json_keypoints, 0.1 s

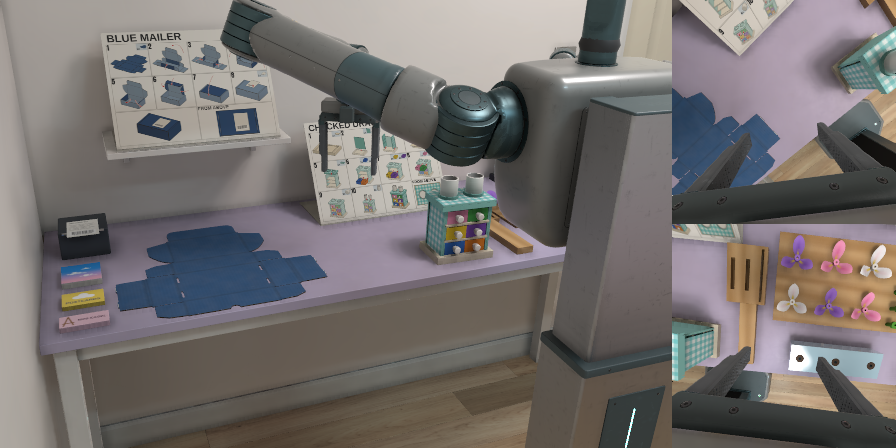R 569 -323 216, 0 1 -100, 0 -100 -1, 110. L 565 254 249, 0 -1 -100, -51 -86 1, 110. Base. Camera -884 783 762, 87 -30 -39, -32 -95 1
{"right": {"points": [569.3, -323.6, 336.4, 569.5, -257.9, 216.7, 569.3, -387.9, 216.0]}, "left": {"points": [565.2, 255.0, 369.2, 531.7, 198.0, 249.7, 597.9, 310.1, 248.6]}, "base": [0.0, 0.0, 0.000]}

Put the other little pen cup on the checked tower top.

{"right": {"points": [569.4, -323.1, 336.7, 569.6, -257.5, 217.0, 569.4, -387.5, 216.3]}, "left": {"points": [572.0, 303.9, 366.7, 538.5, 247.8, 246.8, 604.6, 359.9, 246.6]}}
